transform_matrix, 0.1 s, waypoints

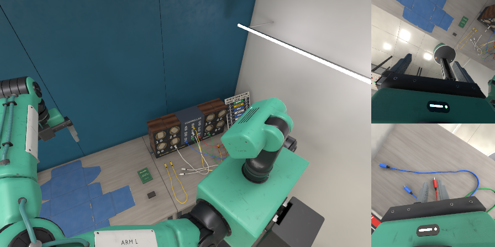R 333 -650 62, -45 -23 -86, -47 88 1, 26. L 528 397 780, 0 0 -100, 0 -100 0, 110. Base. Camera -34 391 1283, 50 -50 -70, -70 -71 1
right matrix: -0.762 -0.466 -0.450 0.333 -0.405 0.885 -0.231 -0.650 0.506 0.006 -0.863 0.062; gripper: 0.026
left matrix: 1.000 0.000 -0.002 0.528 0.000 -1.000 0.000 0.397 -0.002 0.000 -1.000 0.780; gripper: 0.110
base: 0.000 0.000 0.000

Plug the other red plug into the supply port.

right matrix: -0.762 -0.466 -0.450 0.329 -0.405 0.885 -0.230 -0.650 0.506 0.007 -0.863 0.035
left matrix: 1.000 0.000 -0.001 0.528 0.000 -1.000 -0.001 0.397 -0.001 0.001 -1.000 0.780
